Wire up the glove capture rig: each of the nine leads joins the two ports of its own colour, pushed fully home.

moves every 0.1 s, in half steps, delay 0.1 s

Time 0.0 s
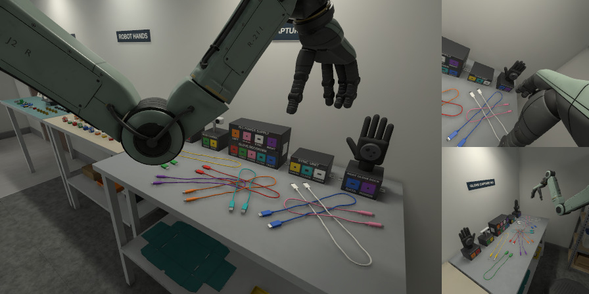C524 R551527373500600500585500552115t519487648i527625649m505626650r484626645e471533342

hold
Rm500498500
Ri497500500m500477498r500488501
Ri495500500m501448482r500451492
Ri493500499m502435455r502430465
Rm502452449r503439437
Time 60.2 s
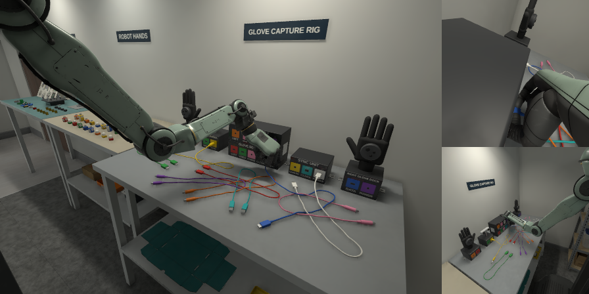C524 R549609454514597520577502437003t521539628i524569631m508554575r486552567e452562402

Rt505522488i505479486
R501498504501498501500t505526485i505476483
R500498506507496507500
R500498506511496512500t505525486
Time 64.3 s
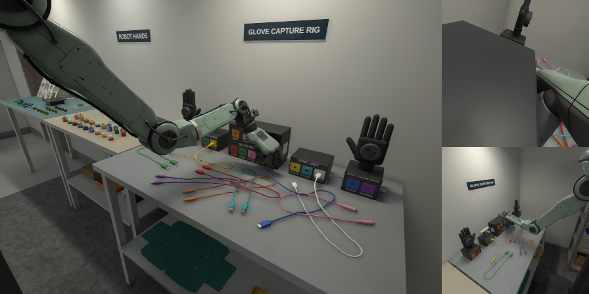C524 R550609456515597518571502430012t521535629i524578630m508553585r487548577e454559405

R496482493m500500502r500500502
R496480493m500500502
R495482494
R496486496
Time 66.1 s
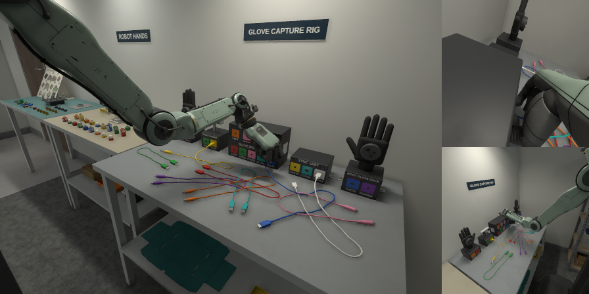C524 R549604455515597518571502430010t522536629i523577631m508553590r486548580e452551404

Re500458500
Re501458501
Re501458501
Re503458503
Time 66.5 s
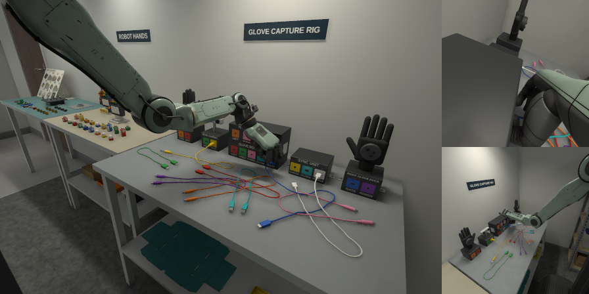C524 R548604455515597518571502430010t522536629i523577631m508553590r486548580e453541404

Re503460503
Re503464503
R500498500e503470503
Re503476503
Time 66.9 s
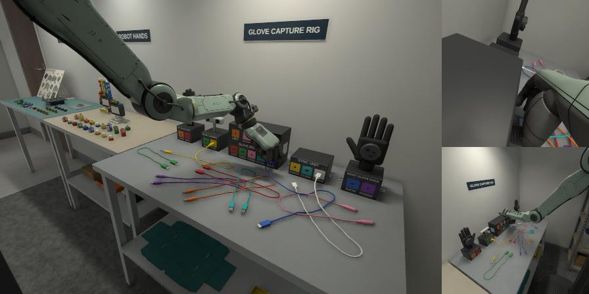C524 R548604455515597518571502430010t522536629i523577631m508553590r486548580e454533405

Re503482503
hold
hold
hold
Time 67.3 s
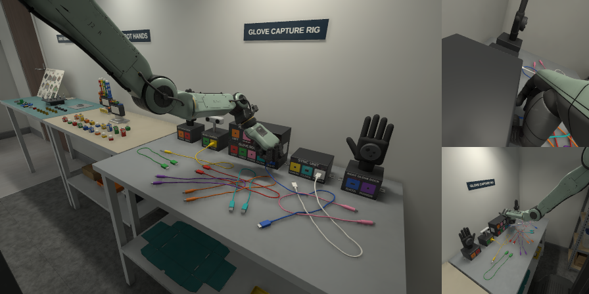C524 R549604455515597518571502430010t522536629i523577631m508553590r486548580e454528405

hold
R497494494501490501500
R492490488501476501500
R488488481501464501500
R486484478503456500500
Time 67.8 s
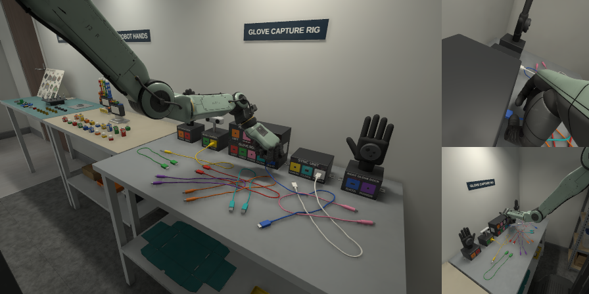C524 R548602454513597520577503436010t522536629i523577631m508553590r486548580e451532401

R483482475503452500500
R483482475501450501500
R483482475501448501500
R484482474501446501500
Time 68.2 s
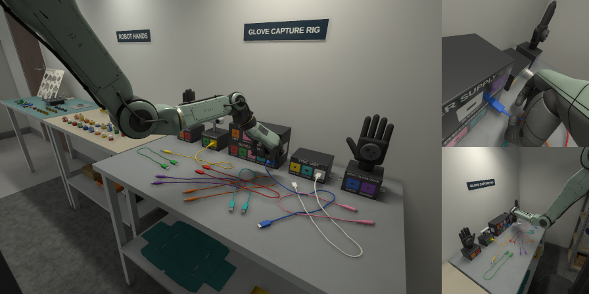C524 R544599449504597524594504467010t522536629i523577631m508553590r486548580e443541388

R483486472501448501500
R483488475501448501500
R483490475500446503500
R483492475500446503500
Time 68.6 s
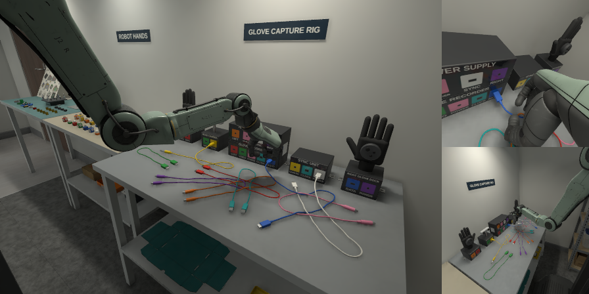C524 R539595443493597524600505507010t522536629i523577631m508553590r486548580e439544379

R483496475501444504500
R482498474500444503500
R482498474498442504500
R480500472498438504500
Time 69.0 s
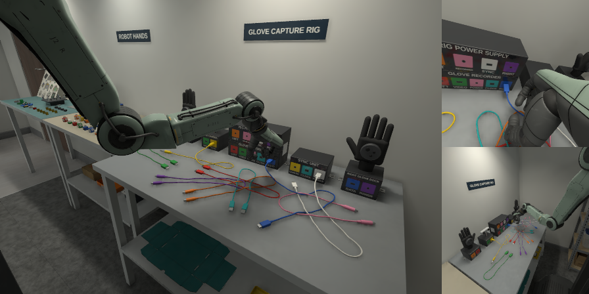C524 R535594437483597519588507547010t522536629i523577631m508553590r486548580e441544375

R479500471498434504500
R478502469498430504500
R475500466497426505500
R474500465495420507500
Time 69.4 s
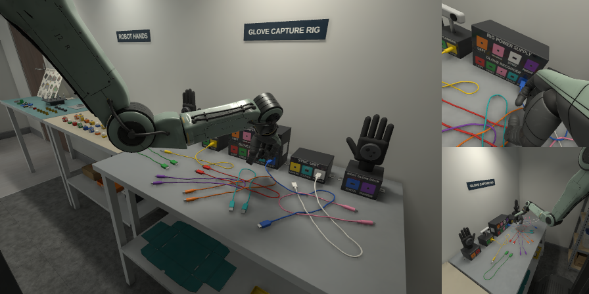C524 R530594430474596507554509584010t522536629i523577631m508553590r486548580e450541374

R469500463492414510500
R468504461492410512500
R468508461494408514500
R467514460494410514500
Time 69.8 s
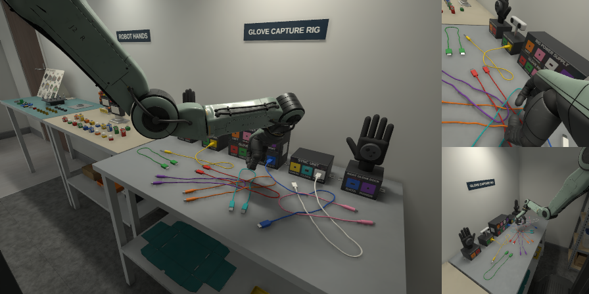C524 R523594421472595485493513599010t522536629i523577631m508553590r486548580e464533377

R465520461494414514500
R467526463496416514500
R467532463498416513500
R468538464500420508500
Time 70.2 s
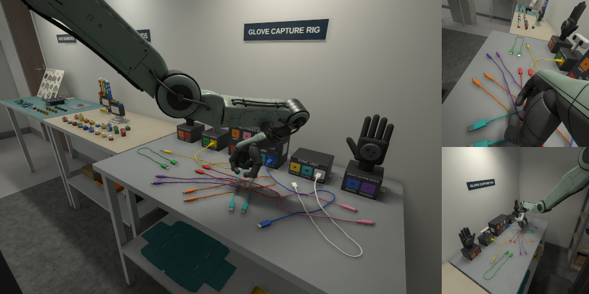C524 R517599412479592467433511573010t522536629i523577631m508553590r486548580e474523384

R472538472503434500500
R477532478506452495500
R487524485508472485500
R493516493508488479500
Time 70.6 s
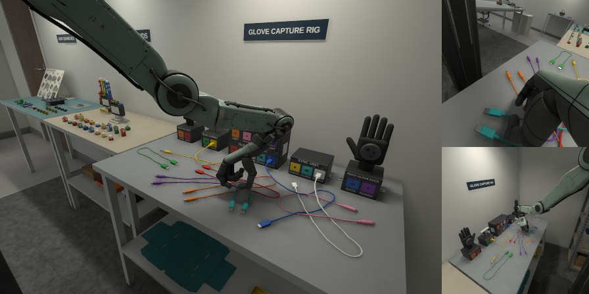C524 R511607405496593464406508532010t522536629i523577631m508553590r486548580e470526388

R496508496505496485500
hold
hold
R499508496497490508500t500499500i500501500
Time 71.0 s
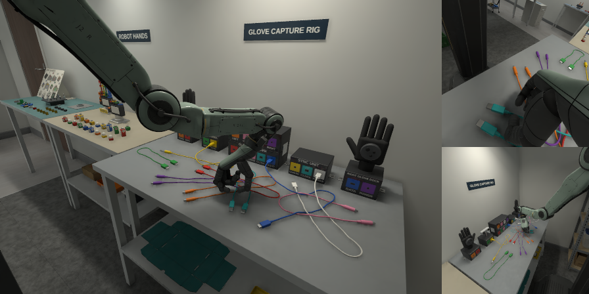C524 R511609404508595469405517527010t522536629i523577631m508553590r486548580e461533385

R498514491495482518500t500498500i500502500
R500518492493484517500
R499520493495490510500
R497520497498494504500
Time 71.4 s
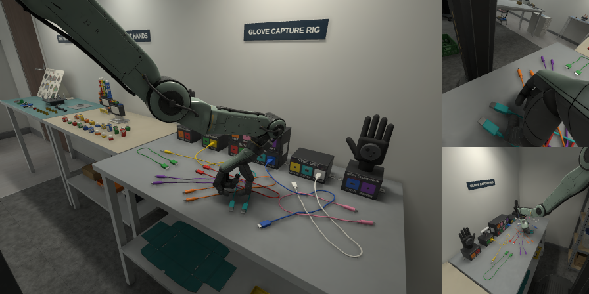C524 R511612403502594466402509518013t522534629i523579631m508553590r486548580e468527388

R499518496
R498512491500500500500
R498506486
R497504481
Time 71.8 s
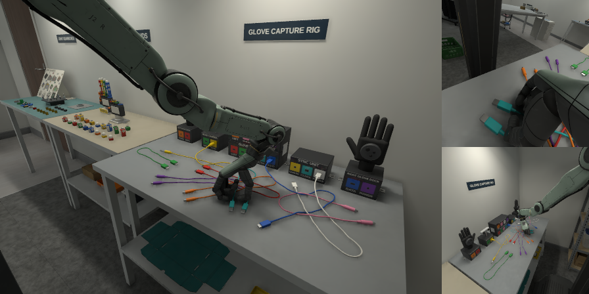C524 R510616401501594465401507515013t522534629i523579631m508553590r486548580e471524390

R495502480
R495502483
R498502489
R499502493
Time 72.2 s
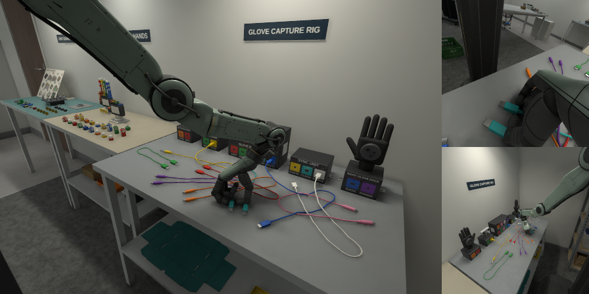C524 R509616397501594465401507515013t522534629i523579631m508553590r486548580e468527387

hold
hold
R499502496
R497502494
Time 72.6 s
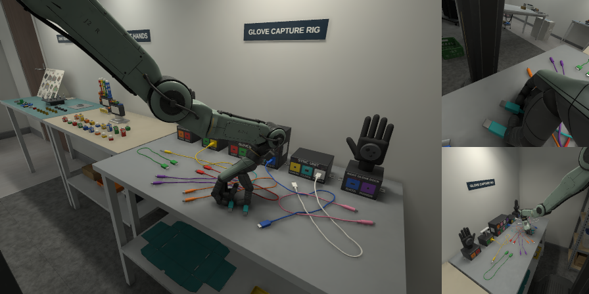C524 R509616397501594465401507515013t522534629i523579631m508553590r486548580e468528386

R499502493i499500500
R499502493
hold
hold
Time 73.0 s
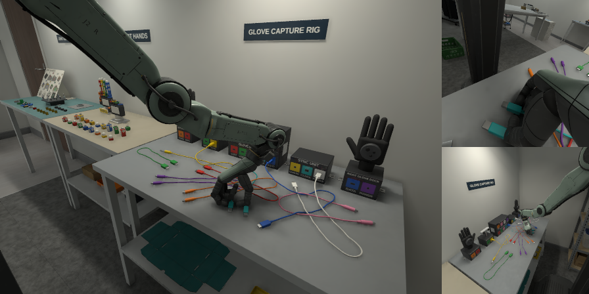C524 R509616396501594465401507515013t522534629i523578630m508553590r486548580e467528386

Rt501500500
hold
Rt501502500i500499500
Rt500505500i500495500
hold
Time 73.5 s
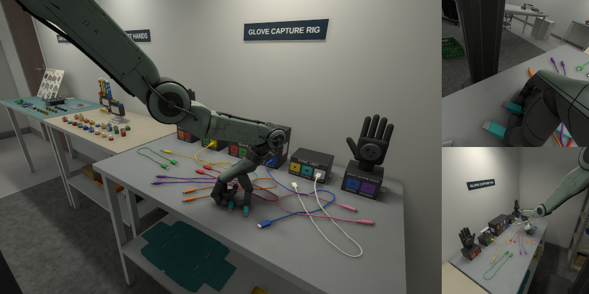C524 R509617396501594465401507515013t522534629i523578630m508553590r486548580e467529386

hold
Ri501495500
Rt500502500
Ri500495500
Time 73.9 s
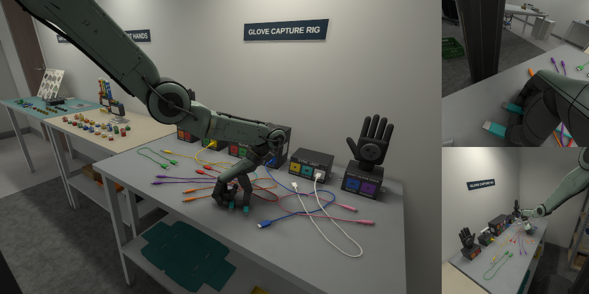C524 R509617395501594465401507515007t522538629i524574630m508553590r486548580e467529385

Rt500503500i500495500
Rt500500499i500498499
Rt501505497i501494497m500500497r500501497
Rt501510494i502490494m500499496r500500496
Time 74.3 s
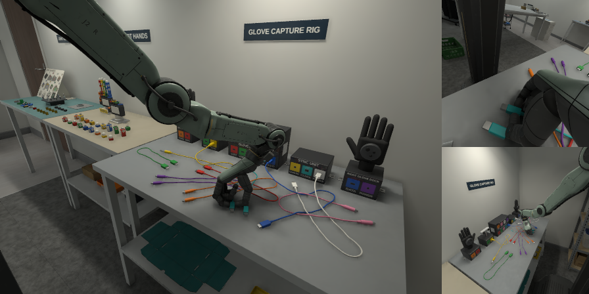C524 R509617395501594465401507515004t522539629i524570631m508553590r486548580e467529385

Rt501512494i502489494
Rt501512495i502488494m500500496r500500497
Rt501510497i502489495m500500496r500500497
Rt501506499i501493497m500500496r500500497
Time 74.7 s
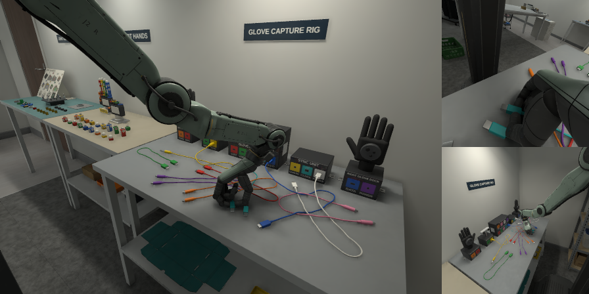C524 R509617395501594465401507515002t522540627i524569630m508552585r486548576e467529385

Rt501505499i501494497m500500496r500501497
Rm500500496r500501497
R500500500t501506498i502493497m500500496r500501497
R500496500505500493500t501510496i502489494m500501497r500501497
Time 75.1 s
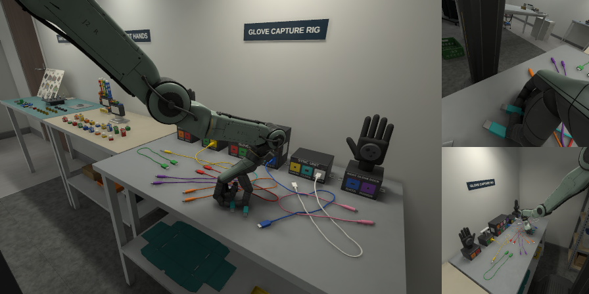C524 R509617395501594465401507515002t522540628i524569631m508552580r486549572e467529385

R500492500508500485500t501511496m500501498
R497490500508500482500t501513495i502487493m500501498r500501498
R501482504510506481500t502516493i503484491m500501499r500501498
R505470512513514478500t502513494i503486492m500501499r500501498
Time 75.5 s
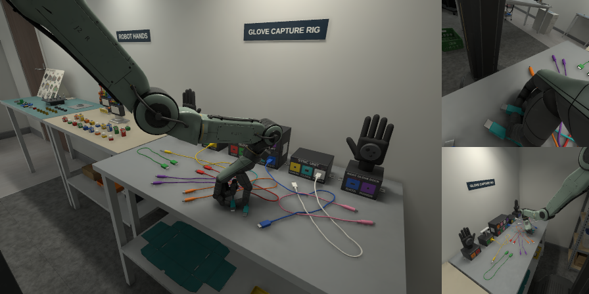C524 R509615396510595469402515516002t522540628i524569631m508553577r486550569e458535382

R508458515515520478500t502511495i502487492r500501499
R513440523522536480500t502514494i500485491
R518424532531554483500t502516492i502483489
R518414535534568496500t502519490i502481487
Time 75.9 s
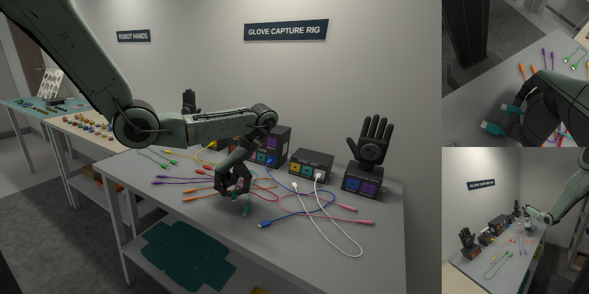C524 R512606400521595479411527535002t523541628i526569631m508554576r486552567e449541376

R515414538536574510500t503522488i504478484
R518426538531574520500t504525486i506476482
R521440538527574527500
R523460541524578530500
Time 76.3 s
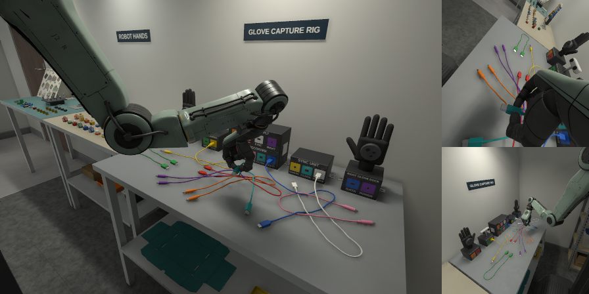C524 R515588408509599494442510581002t522540628i524569631m508554576r486552567e449542371

R523478544521582532500
R520490544520584531500
R520498544520586525500
R519502542517584519500
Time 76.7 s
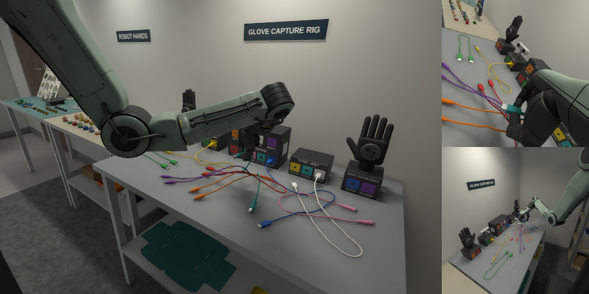C524 R519581418487599511500489599002t522540628i524569631m508554576r486552567e447543368

R518502541515582516500
R516502539512576513500
R514502536509568510500
R512502532507564510500
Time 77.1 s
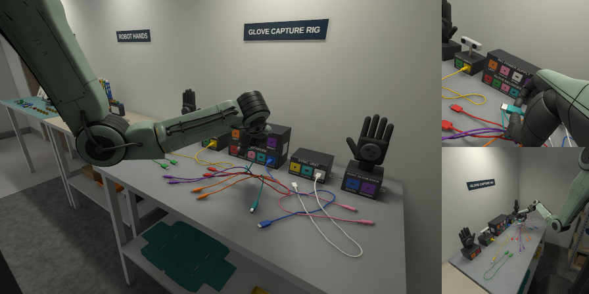C524 R522581428486595529558484580002t522540629i524569631m508554576r486552567e434547367

R511504530505558509500
R511508528503552506500
R510510526501550504500
R510512526501550504500
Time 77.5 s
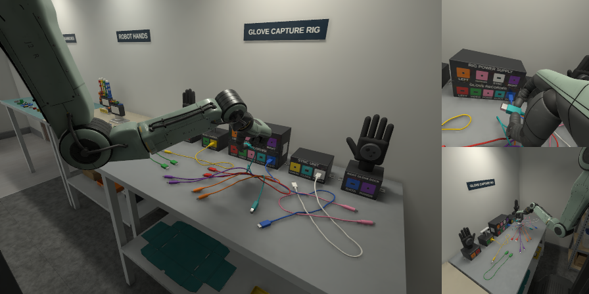C524 R525582435494593537588487547002t522540629i524569631m508554576r486552567e425549367

R509516525501546504500
R507522523500544506500
R507526523498544504500
R507526526498544504500
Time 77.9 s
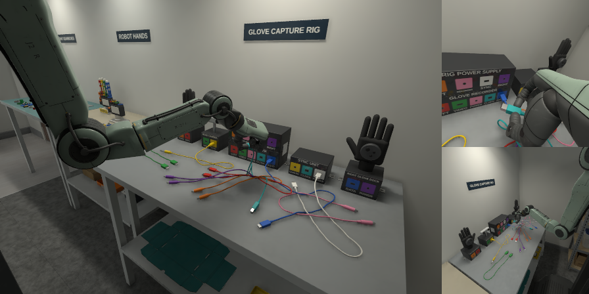C524 R528585440503592538599491513002t522540629i524569631m508554576r486552567e422550369

R508530527498546504500
R510534526499546501500
R509536525497546503500
R510536526497546503500
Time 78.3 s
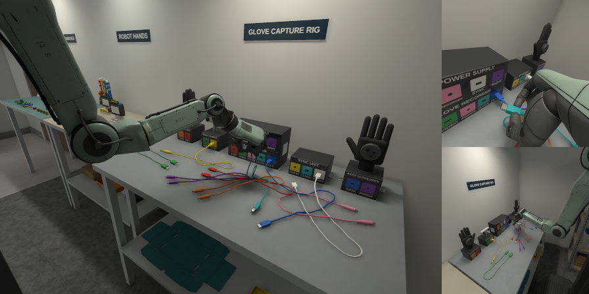C524 R530592446514593534597494479002t522540629i524569631m508554576r486552567e425549375

R513540529497546500500
R511544530497544500500
R513542529499538501500
R513538526500528500500
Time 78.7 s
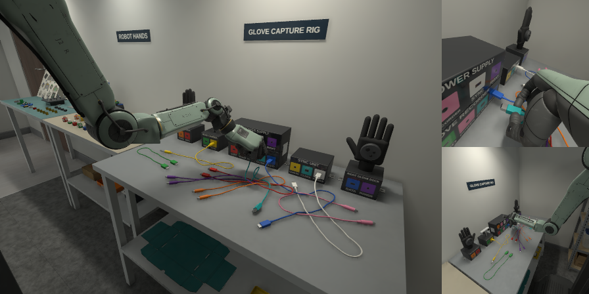C524 R533601451523594526584494447002t522540629i524569631m508554576r486552567e432545387

R512530519500516500500
R507520510
R503510506t504523488i505476483
Rt504520490i505478485
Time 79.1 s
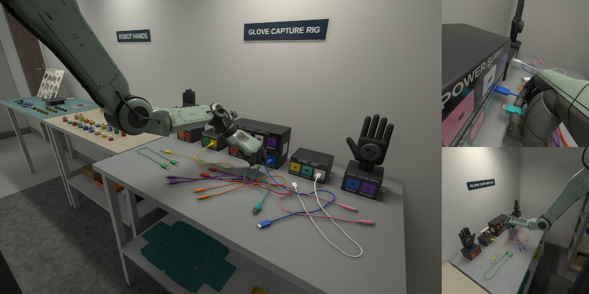C524 R535608456527594522576494436002t522540629i524569631m508554576r486552567e438540396

Rt503516493i504482488m500500498r500501499
Rt503512495i503486490
Rt501513494i502487493m500500499
Rt501513494i501487493
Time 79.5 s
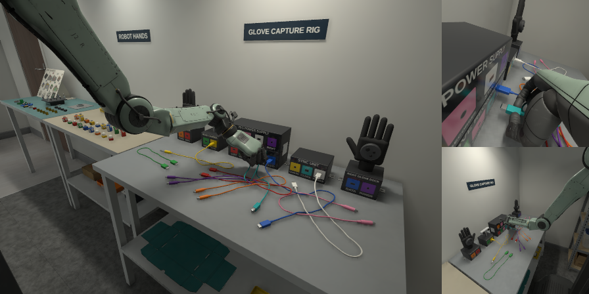C524 R535608456527594523576494436002t523540629i526569631m508554574r486552566e439540396

hold
hold
R504500504m500500501r500499501
R508500509
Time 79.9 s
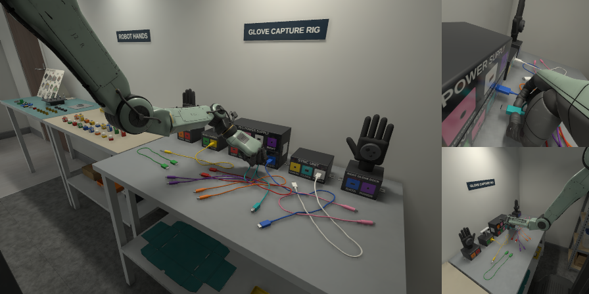C524 R535608456527594523576494436002t522541629i524569632m508554574r486553566e439540396

R513498515501500499500
R516498518
R513500518
R511500515
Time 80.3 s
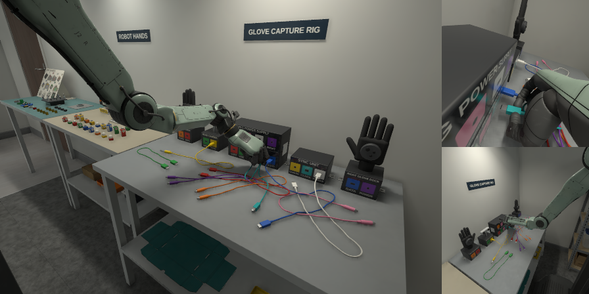C524 R538608459527593523576494436002t522541629i525569632m508554575r486552567e441538399

R507498510
R505498506t502514494i502486492
Rt503516492i503483490
R505500506t504519490i504481488
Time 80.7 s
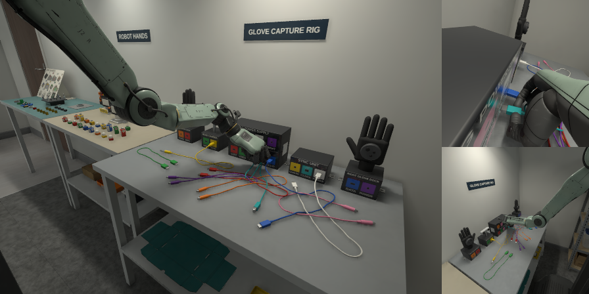C524 R539608461527593523576494436002t521541629i524569632m508554575r486552567e443536402

Rt504522488i505478486
Rt504524487i504477484
Rt505526485i505474482
hold
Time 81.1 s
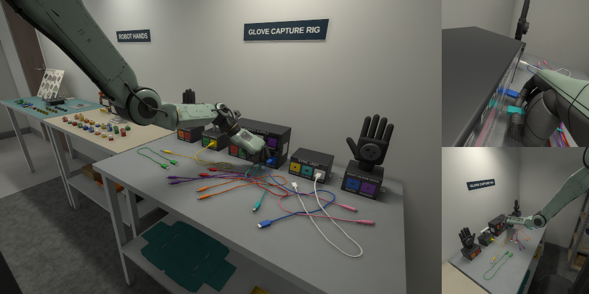C524 R539608461527593523576493436002t520541628i524569632m508554575r486552567e443536402

hold
hold
R503500506507496507500
R503500506511494512500
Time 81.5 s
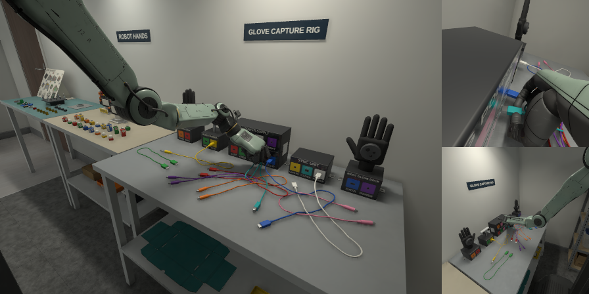C524 R539608461527593523576493436002t520541629i524569632m508554575r486552567e443536402

R503502506508494509500
R505502506501498501500
R505504506489506488500
R507502505480512478500
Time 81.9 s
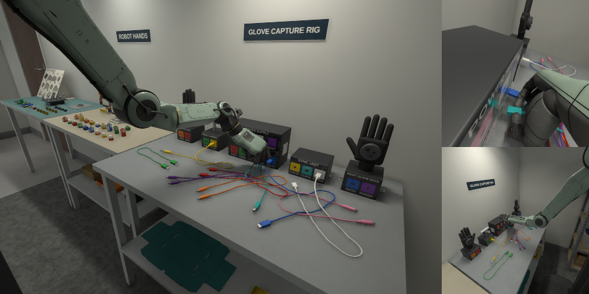C524 R539608461522593528578500437002t520541629i524569632m508554575r486552567e443536400

R505500506487508482500
hold
R503500503505498506500
R503500503509494513500
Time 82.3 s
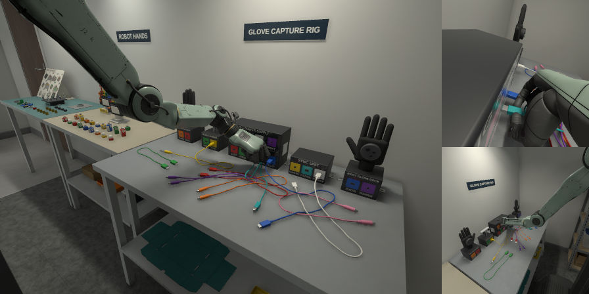C524 R540608461534592518574486434002t520541629i524569632m508554575r486552567e444534405

R501500504507494510500
hold
R500502503
hold
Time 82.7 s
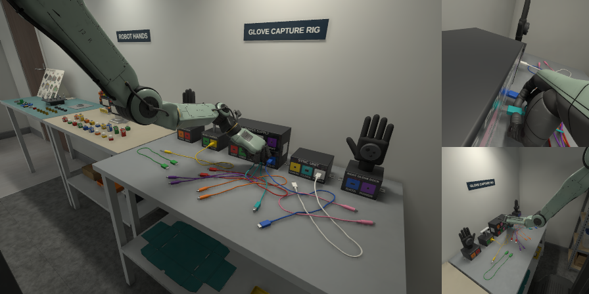C524 R540608461528593523576493436002t520541629i524569632m508554575r486552567e444535402

hold
R501502504500502500500
R502502509500504500500
R506500516500504500500
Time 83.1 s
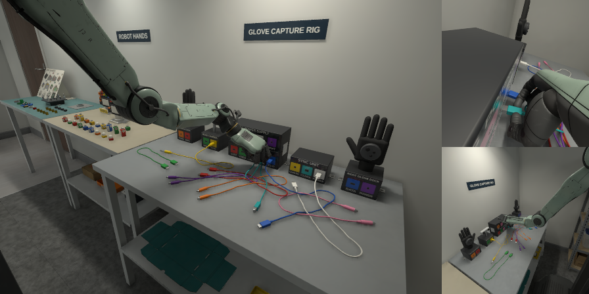C524 R540608461528593523576493435002t520541629i524569632m508554575r486552567e444535403

R510500520500506500500
R512498522500508500500
R511498525501508501500
R513498526
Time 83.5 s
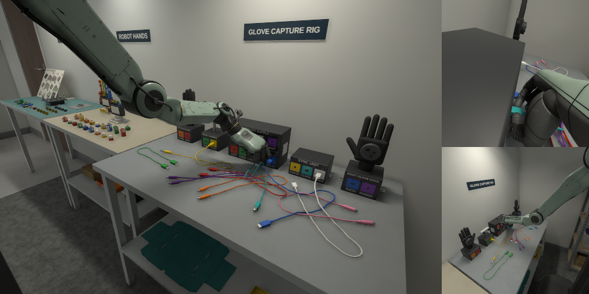C524 R541608463529593521572493431001t519541628i524569633m508554575r486552567e447531407

R512496522500502500500
hold
hold
R508496515t506520489i504479486
